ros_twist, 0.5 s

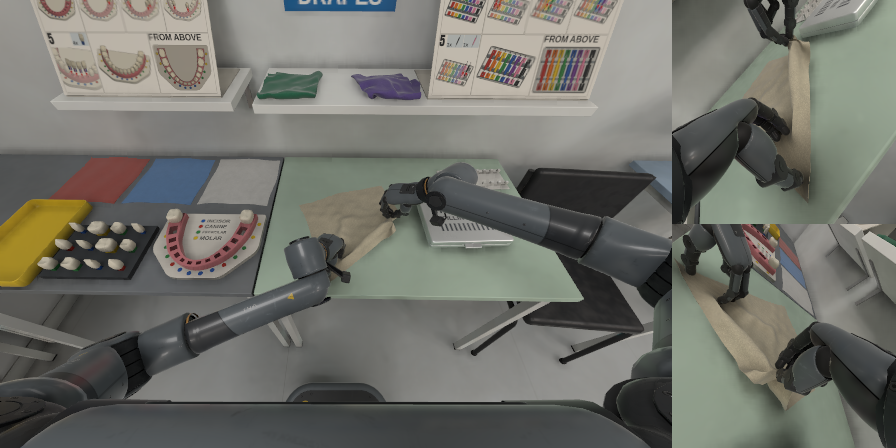R 596 -167 862, 17 -1 -99, 43 90 7, 0, tips 17 43 121, 24 57 124, 6 55 123, -14 43 57. L 472 8 796, 0 -2 -100, -94 35 -1, 56, tips 16 -4 123, 26 -76 125, 6 -77 124, -13 -41 66. Base. Head 0 52. Camera 124 0 1421, 62 0 -79, 0 -100 0

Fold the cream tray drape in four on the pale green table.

right_twist: {linear: {x: 0.000, y: 0.000, z: 0.000}, angular: {x: 0.00, y: 0.00, z: 0.00}}
right_gripper: {position: 0.000}
right_thumb: {thumb_x: 0.000, thumb_y: 0.000, thumb_z: 0.000}
right_index: {index_x: 0.000, index_y: 0.000, index_z: 0.000}
right_middle: {middle_x: 0.000, middle_y: 0.000, middle_z: 0.000}
right_ring: {ring_x: 0.000, ring_y: 0.000, ring_z: 0.000}
left_twist: {linear: {x: 0.000, y: 0.000, z: 0.001}, angular: {x: 0.01, y: 0.01, z: 0.00}}
left_gripper: {position: 0.021}
left_thumb: {thumb_x: 0.002, thumb_y: -0.062, thumb_z: -0.001}
left_index: {index_x: -0.004, index_y: 0.025, index_z: -0.003}
left_middle: {middle_x: 0.000, middle_y: 0.023, middle_z: -0.004}
left_ring: {ring_x: 0.000, ring_y: 0.000, ring_z: -0.010}
cmd_vel: {linear: {x: 0.000, y: 0.000}, angular: {z: 0.000}}
head: {pan: 0.00, tilt: 0.00}
